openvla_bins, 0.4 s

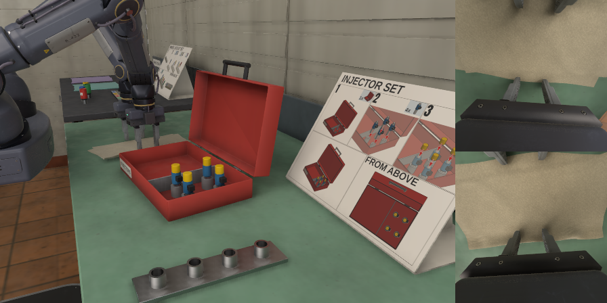R -255 -21 1179, 2 95 32, 85 -18 49, 45. L -325 -56 1285, 1 95 32, -84 18 -50, 45. Base. Camera 382, -1 -94 -33

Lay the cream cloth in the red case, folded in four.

128 132 129 128 128 128 105 128 132 129 128 128 128 105 128 128 128
